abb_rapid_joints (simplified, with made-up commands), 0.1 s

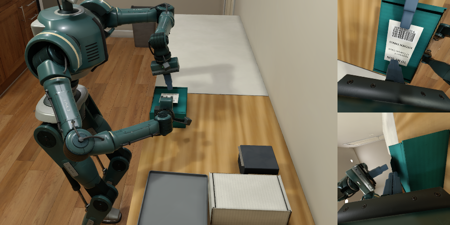R joints 37 44 -56 97 133 -52 5, 415 -36 953, -8 98 -17, 1 -17 -98, 0. L joints 89 27 -93 116 -104 89 4, 406 62 974, 21 3 -98, -97 -9 -21, 0. Torso joints 420. Base. Camera 607 -1213 1673, -13 83 -54, 99 16 0
T_ROB_R: MoveAbsJ [37.0,43.6,-55.6,97.1,133.1,-52.1,4.8], v10, fine, tool0;
T_ROB_R: g_MoveTo 0.0;
T_ROB_L: MoveAbsJ [89.2,27.4,-92.6,115.7,-103.8,89.2,4.2], v10, fine, tool0;
T_ROB_L: g_MoveTo 0.0;
Set_torso [419.9];
Set_base [0.0,0.0,0.0];

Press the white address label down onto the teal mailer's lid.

T_ROB_R: MoveAbsJ [36.8,43.7,-55.6,97.0,133.1,-52.2,4.6], v20, fine, tool0;
T_ROB_L: MoveAbsJ [88.3,27.1,-95.3,115.3,-105.8,86.8,4.7], v150, fine, tool0;
T_ROB_L: g_MoveTo 0.3;
Set_base [-0.1,0.0,0.0];
